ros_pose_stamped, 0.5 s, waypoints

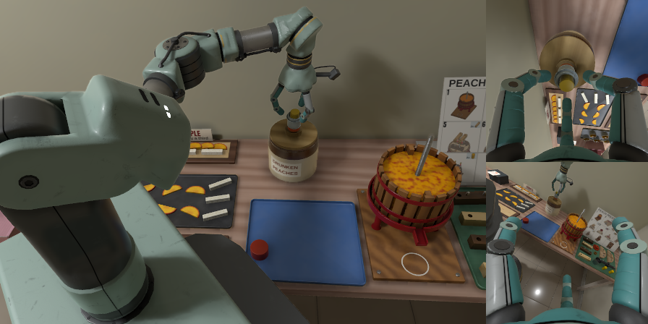R 341 -318 1214, 47 82 -33, 84 -52 -11, 142, tips 0 -82 147, 71 41 147, -71 41 147. L 609 372 1003, 3 8 -100, -17 -98 -8, 57, tips 0 37 146, 32 -18 147, -32 -19 147. Base. Camera 38 -217 1606, 39 60 -70, 79 -60 -7
right_pose: {position: {x: 0.3414, y: -0.3179, z: 1.2142}, orientation: {x: -0.727, y: -0.369, z: -0.484, w: 0.319}}
right_gripper: {position: 0.1421}
right_thumb: {thumb_x: 0.0000, thumb_y: -0.0818, thumb_z: 0.1467}
right_index: {index_x: 0.0707, index_y: 0.0408, index_z: 0.1467}
right_middle: {middle_x: -0.0707, middle_y: 0.0408, middle_z: 0.1467}
left_pose: {position: {x: 0.6091, y: 0.3715, z: 1.0028}, orientation: {x: -0.995, y: 0.085, z: -0.013, w: 0.041}}
left_gripper: {position: 0.0574}
left_thumb: {thumb_x: 0.0000, thumb_y: 0.0365, thumb_z: 0.1461}
left_index: {index_x: 0.0316, index_y: -0.0183, index_z: 0.1465}
left_middle: {middle_x: -0.0321, middle_y: -0.0186, middle_z: 0.1467}
base: {forward: 0.0000, left: 0.0000, turn_left: 0.000}

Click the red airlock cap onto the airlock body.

right_pose: {position: {x: 0.3410, y: -0.3181, z: 1.2142}, orientation: {x: -0.727, y: -0.369, z: -0.484, w: 0.319}}
left_pose: {position: {x: 0.5411, y: 0.3287, z: 1.0013}, orientation: {x: -0.996, y: 0.085, z: -0.011, w: 0.032}}
left_thumb: {thumb_x: 0.0000, thumb_y: 0.0366, thumb_z: 0.1461}
left_index: {index_x: 0.0316, index_y: -0.0180, index_z: 0.1464}
left_middle: {middle_x: -0.0321, middle_y: -0.0187, middle_z: 0.1466}
